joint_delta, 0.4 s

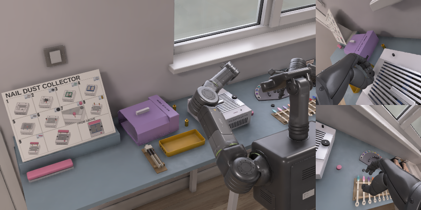R joints 116 68 -82 118 67 -93 71, 519 -330 150, -1 0 -100, 91 -41 -1, 38, tips 15 20 124, 23 74 125, 6 74 126, -10 40 66, -21 39 60. L joints 121 -3 -106 58 80 -103 116, 639 20 116, 0 0 -100, -49 -87 0, 17, tips 15 -28 124, 24 -62 125, 6 -59 125, -10 -43 56, -22 -42 51. Torso joints 128. Base. Camera -550 809 1099, 75 -34 -57, -43 -90 -2

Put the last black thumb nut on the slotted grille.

R501500501500501499500501t500500500i500501500m500500500r500500500l500500500 L479503523504470491504485t502481494i498510496m499511495r500500500l501501501 B500500500
